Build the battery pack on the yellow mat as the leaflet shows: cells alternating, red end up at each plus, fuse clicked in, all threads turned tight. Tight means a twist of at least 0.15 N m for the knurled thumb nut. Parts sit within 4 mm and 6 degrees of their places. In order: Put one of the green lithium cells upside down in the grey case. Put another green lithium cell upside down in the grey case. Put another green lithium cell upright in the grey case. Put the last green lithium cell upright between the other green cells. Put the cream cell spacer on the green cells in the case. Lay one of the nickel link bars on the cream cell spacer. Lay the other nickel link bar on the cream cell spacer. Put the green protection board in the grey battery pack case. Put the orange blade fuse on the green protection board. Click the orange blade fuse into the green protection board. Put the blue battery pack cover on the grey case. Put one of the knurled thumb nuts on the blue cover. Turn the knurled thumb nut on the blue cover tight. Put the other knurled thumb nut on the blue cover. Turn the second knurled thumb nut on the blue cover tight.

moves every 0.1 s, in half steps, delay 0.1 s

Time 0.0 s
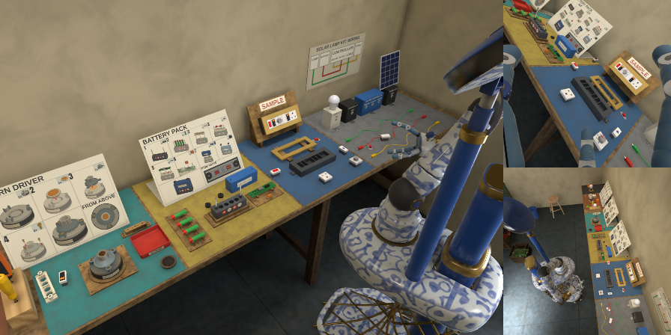C539 R642717561402509519519497598142t500418647i571541647m429541647e678647504

hold
B501503499
B503509496
B506518491
B509528487
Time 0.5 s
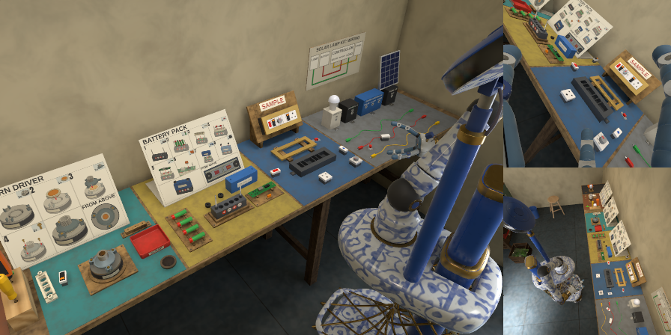C539 R640717559402509520520497598142t500418647i571541647m429541647e675647501

B512537484
B516544480
B518551476
B520556474
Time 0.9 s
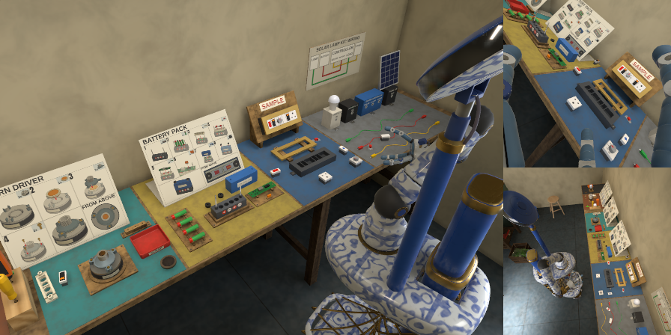C539 R628717548404509526526497597142t500418647i571541647m429541647e660647489

B521561472
B523564471
B523565470
B523564471
